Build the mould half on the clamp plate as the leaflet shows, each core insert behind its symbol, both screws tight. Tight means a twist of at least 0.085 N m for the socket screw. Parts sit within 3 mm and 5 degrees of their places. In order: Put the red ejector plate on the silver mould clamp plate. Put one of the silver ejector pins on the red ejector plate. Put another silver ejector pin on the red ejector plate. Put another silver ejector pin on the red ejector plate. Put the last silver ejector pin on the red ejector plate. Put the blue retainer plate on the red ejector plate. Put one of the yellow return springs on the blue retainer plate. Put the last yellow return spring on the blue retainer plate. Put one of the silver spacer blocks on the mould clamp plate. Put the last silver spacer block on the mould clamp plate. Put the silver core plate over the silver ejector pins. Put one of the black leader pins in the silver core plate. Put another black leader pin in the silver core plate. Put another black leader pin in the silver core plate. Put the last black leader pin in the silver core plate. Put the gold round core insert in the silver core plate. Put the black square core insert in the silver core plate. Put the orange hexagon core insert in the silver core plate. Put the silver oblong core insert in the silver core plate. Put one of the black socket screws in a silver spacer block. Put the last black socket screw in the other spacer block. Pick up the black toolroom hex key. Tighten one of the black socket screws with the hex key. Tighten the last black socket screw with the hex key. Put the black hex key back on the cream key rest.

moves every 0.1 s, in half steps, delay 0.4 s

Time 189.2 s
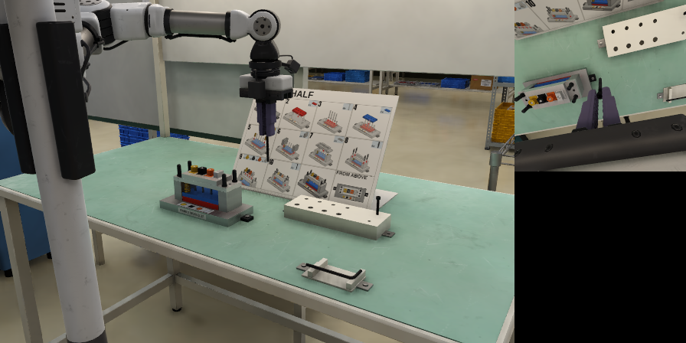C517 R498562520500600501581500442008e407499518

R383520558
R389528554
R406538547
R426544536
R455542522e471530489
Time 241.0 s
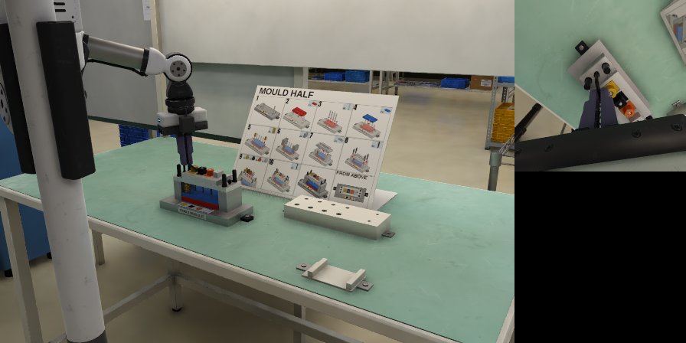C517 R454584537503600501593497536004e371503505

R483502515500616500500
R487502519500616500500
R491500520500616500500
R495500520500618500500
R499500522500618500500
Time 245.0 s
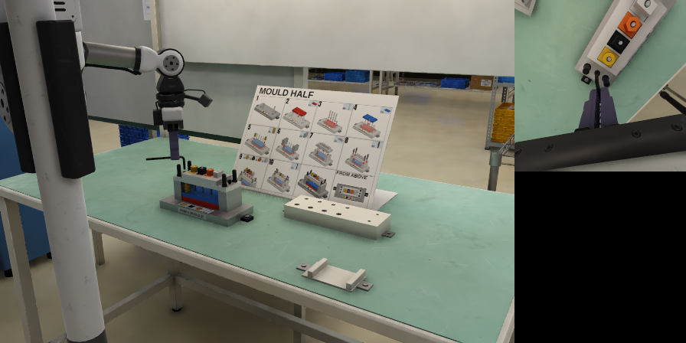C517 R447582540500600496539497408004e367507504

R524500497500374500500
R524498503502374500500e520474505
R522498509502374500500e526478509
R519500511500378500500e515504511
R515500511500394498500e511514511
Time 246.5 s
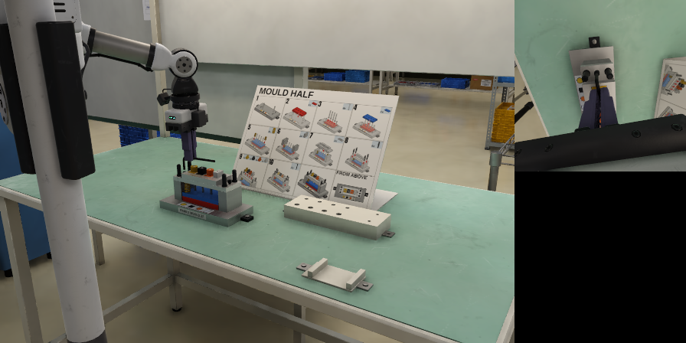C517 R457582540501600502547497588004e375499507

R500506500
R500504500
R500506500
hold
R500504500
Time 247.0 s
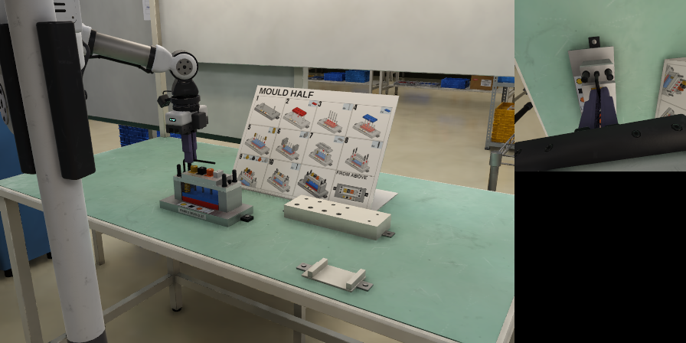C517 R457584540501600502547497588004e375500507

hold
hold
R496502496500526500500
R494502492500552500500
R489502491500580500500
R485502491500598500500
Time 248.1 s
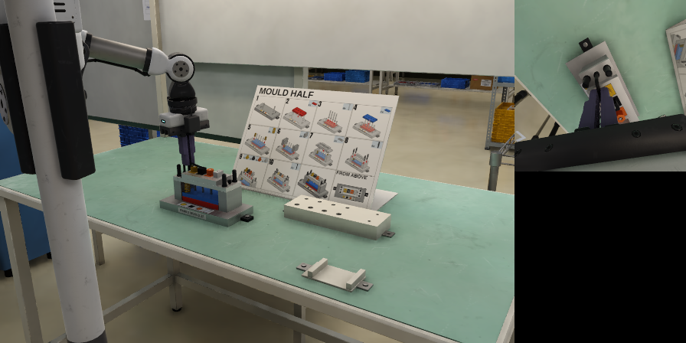C517 R455585537503600501588497548004e371503505

R481502511500610502500
R483502513500610500500
R485502517500610500500
R489502519500608500500
R493500520500610500500
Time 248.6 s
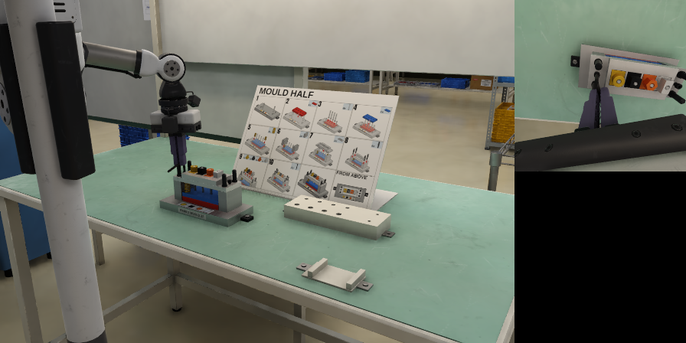C517 R450585537502600497591497458004e367508504

R495500520500610500500
R499500520502610500500
R503500520502608500500
R507500520500608500500
R509500518500608502500
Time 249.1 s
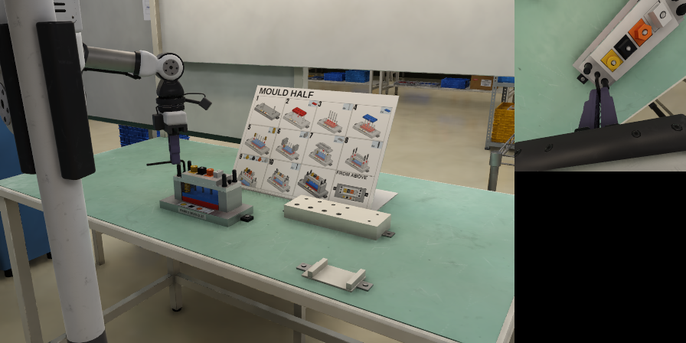C517 R447585541500600495528495404004e367511505

R513502515500608500500
R515500511502608500500
R517500509500604500500e515514511
R514500507500588500500
R512502503500572500500
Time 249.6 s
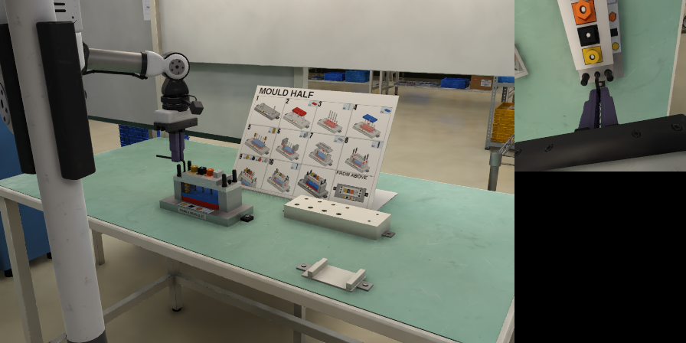C517 R448585546496600497432495427004e371514508

R512502501500562500500
R512502501500560500500
R512502499500560500500
R510502499500558500500
R508502500500538500500
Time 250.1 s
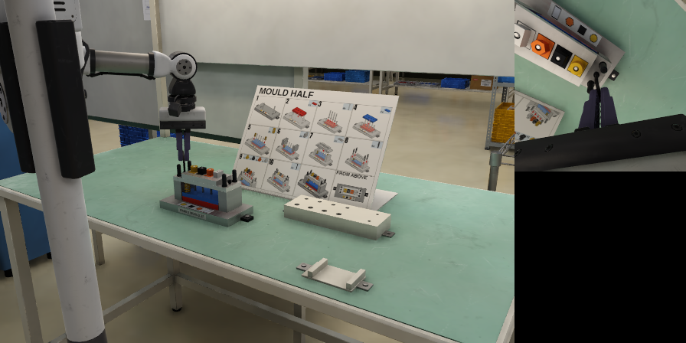C517 R452585547495600500400495494004e373516510

R506502500500518500504
hold
hold
hold
hold
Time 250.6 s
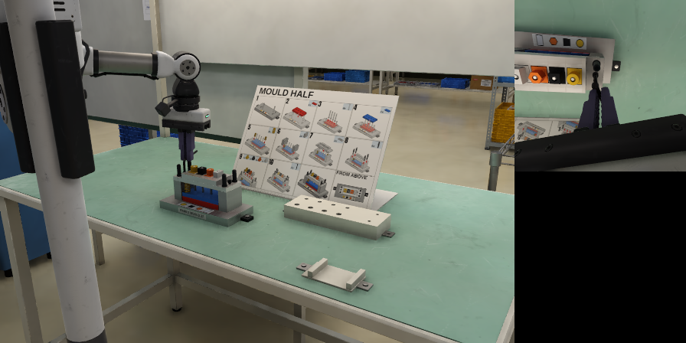C517 R454585547495600501406495534006e375517511

hold
R500502500500482498500
R496502502500468498500
R496502502500472498500
R498502500500488500504
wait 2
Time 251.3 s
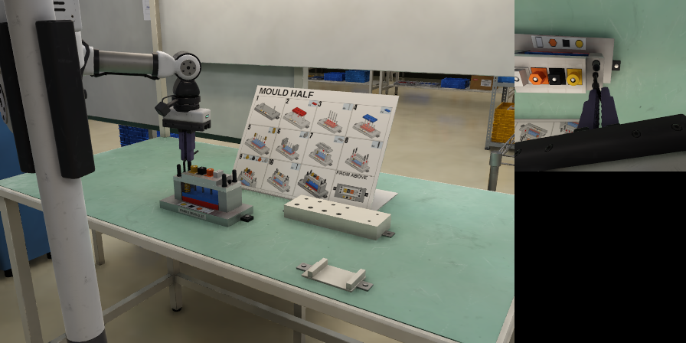C517 R454585547495600501404495528004e374516510

hold
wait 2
R500484500500492500490
R500464498500482500500
R506446494500456500500
R511442487500428500500
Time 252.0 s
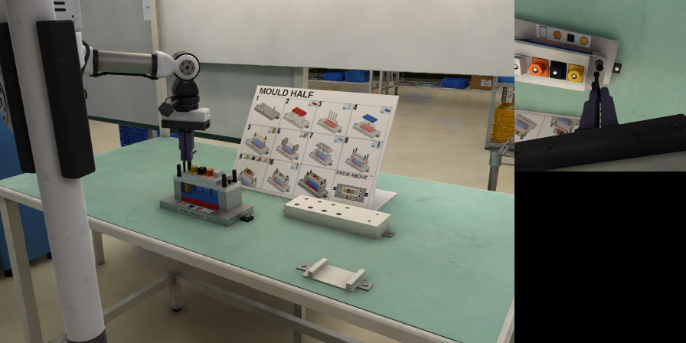C517 R453585547495600501402495520004e374516510

R519448479500406500500
R527456473500398498500
R530468468500394498500
R532478466498392498500
R534488464498392498500
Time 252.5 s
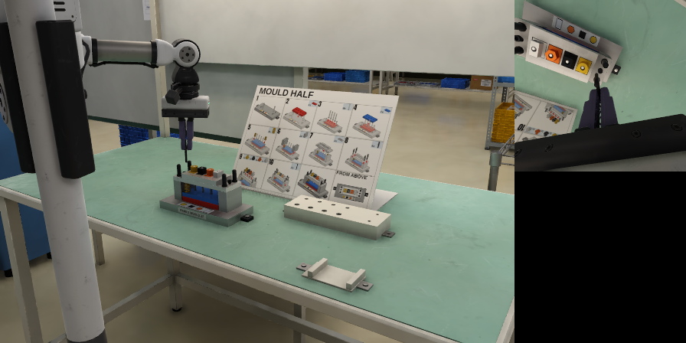C517 R455575546495600500401495484004e375509510

R534492464500392498500
R534498466500392500500
R534500466500392500500
R534504466498392500500
R534506466500392498500e514492503
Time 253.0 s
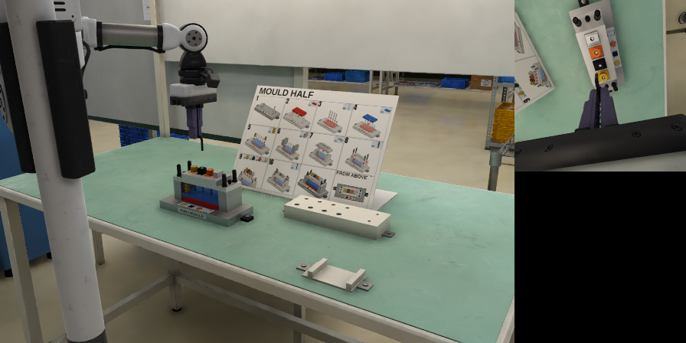C517 R462568538498600496453496412004e379502510

R534510466500390498500e512506507
R534512466500390498500e518500507
R534512468498392500500e520500509
R532514466498392500500e523506511
R532518466498392500500e525500511
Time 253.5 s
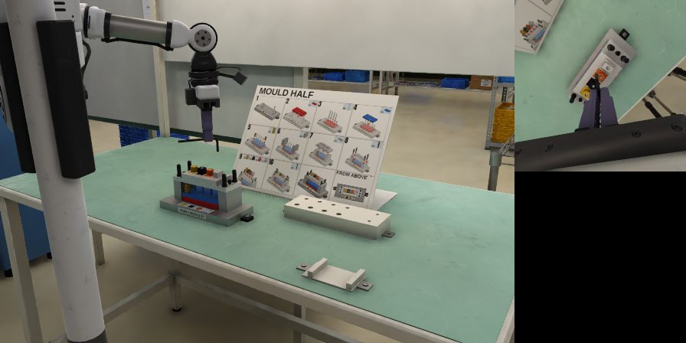C517 R470569530501600496534496406004e383497510

R530520468500394500500e527504513
R529522472500402500500e525514515
R525524475500412500500e525512513
R517522483498434500500
R509518489500456500500
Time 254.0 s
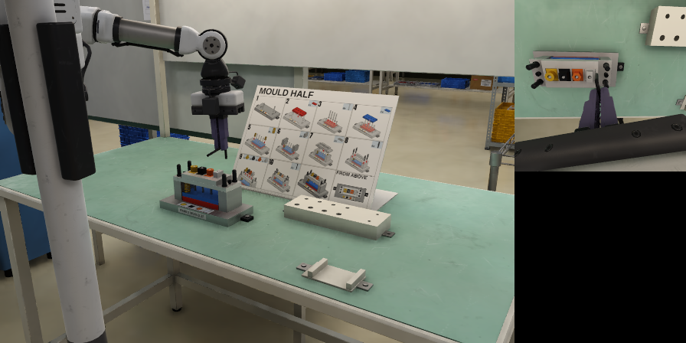C517 R479573521503600499598496481004e389498513

R504510496500478500500
R502504498500490500500
hold
hold
hold
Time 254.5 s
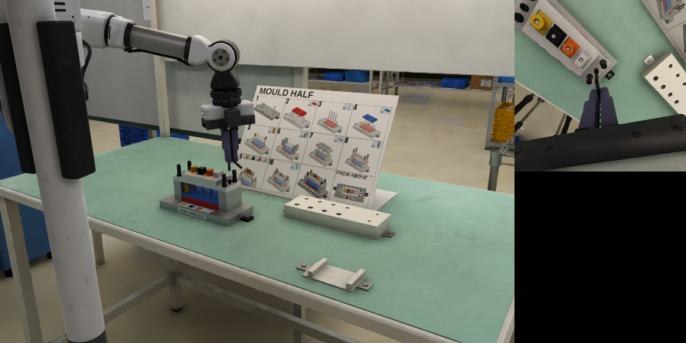C517 R483578516503600501593497537004e393499515

R500514500496502500500
R498526500494502500500
R498526502
R500514502
R500506500
R500504500
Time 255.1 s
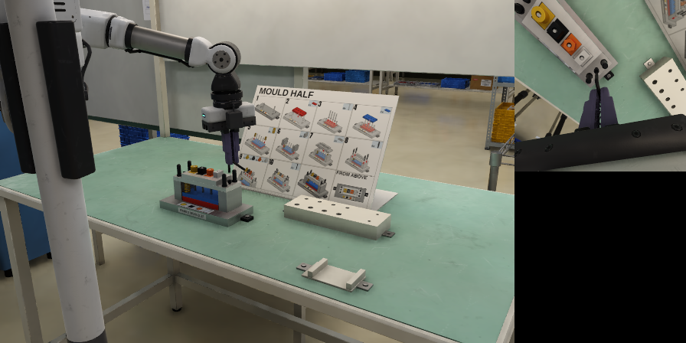C517 R484580516503600500591498540004e394501516

R500504500
R500506500
R500506500
R500506500
hold
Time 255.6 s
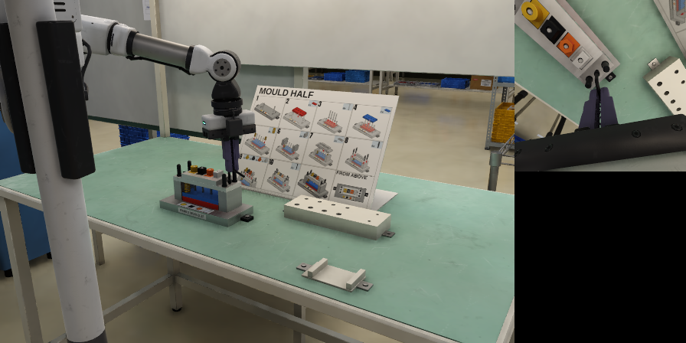C517 R483583516503600499592498540004e394502516

hold
R496502498498528500500
R490502499498558500500
R484502499500588500500
R480502501500606500500
R478502505500616500500
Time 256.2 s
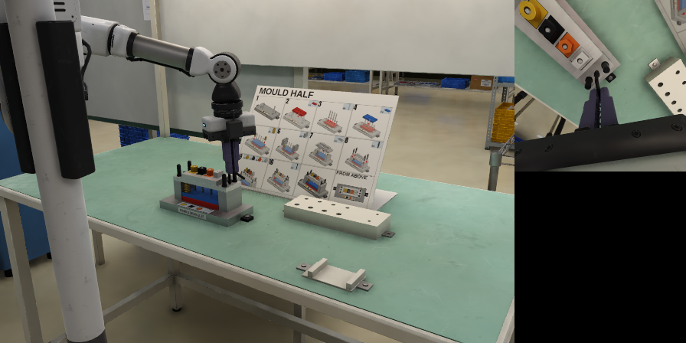C517 R484584516503600499592498540004e394502516

R478502509500620500500
R481502515500620500500
R483502517500620500500
R487502521500618500500
R491502522502618500500
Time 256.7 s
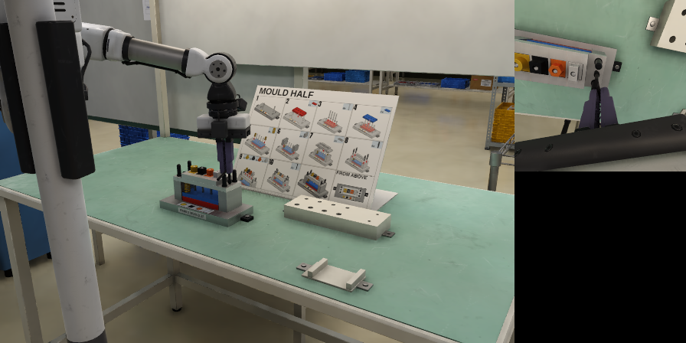C517 R479584516501600496591498459004e390507516

R497502524500618502500
R501502524500620502500
R505502522500618500500
R509502522502618498500
R513502517502618500500e514518507
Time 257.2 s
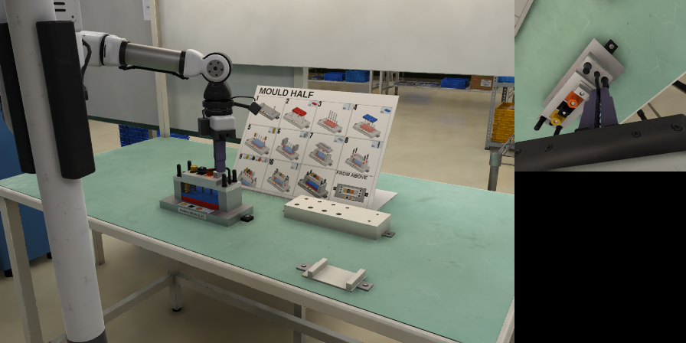C517 R476584520498600496523497403004e389510516

R515500515502620500500
R519500511500618500500
R520500509500618500500
R520500503502618500500
R520500499502618500500
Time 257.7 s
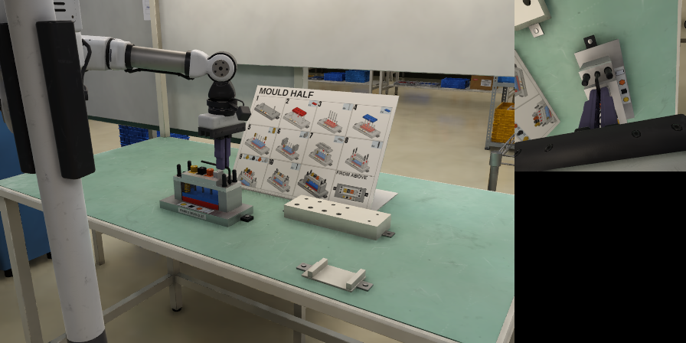C517 R478584525496600499429496430004e391514518

R520500495500618500500
R520500491500618500500
R517500485500618500500
R513500483500616498500
R509500483500600498500
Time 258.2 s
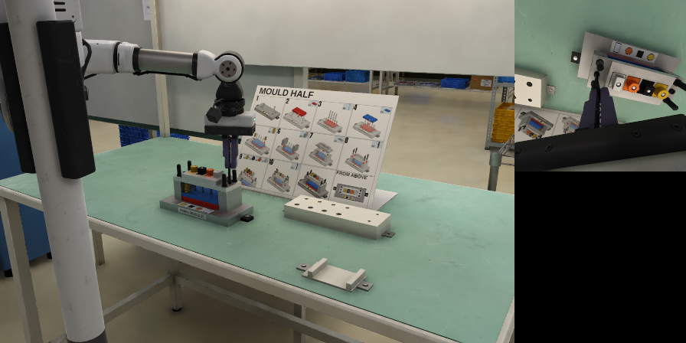C517 R483584526497600503403497524004e395516519

R505500486500578500500
R502494492500546500500
R500490498500514500500
R498486506500474500500
R497490510500442500500
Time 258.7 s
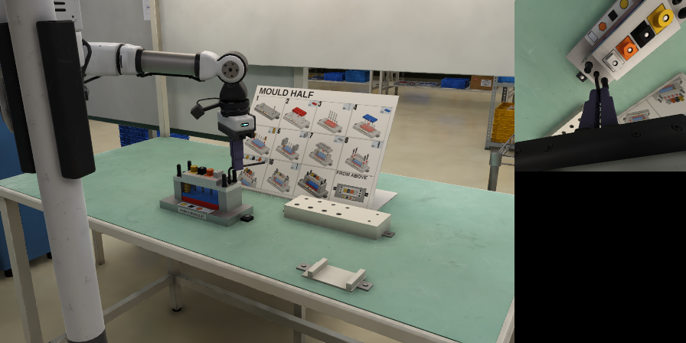C517 R487584523501600503472497596004e396517519

R493494514500410500500e502498500
R489498517500388500500e496494498
R485500517500376500500e498492498
R481500513500374500500
R478500509500374500500
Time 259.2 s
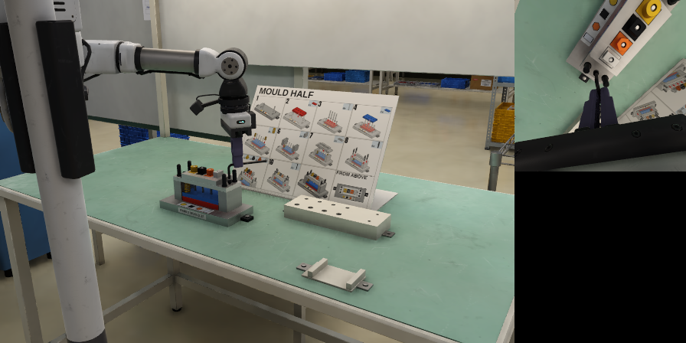C517 R487582523501600503468497595004e396516519

R476500503500374500500
R476500499500374500500
R478500493500376500500
R481500489500376500500
R483500485500374500500
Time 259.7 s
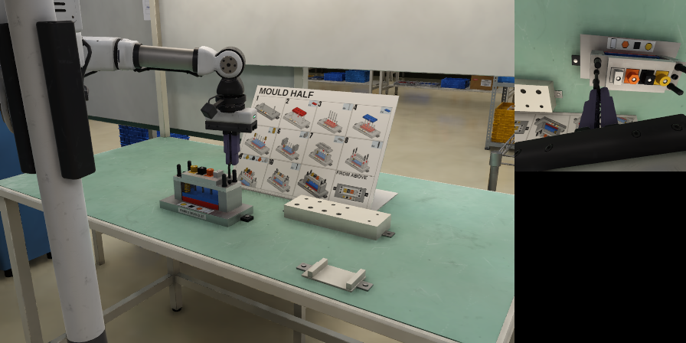C517 R482582527497600503401496510004e394513518

R487500483500374500500
R489498479500374500500
R495500476500374500500
R501500478500374500500e490486495
R507500478500374500500e496486496
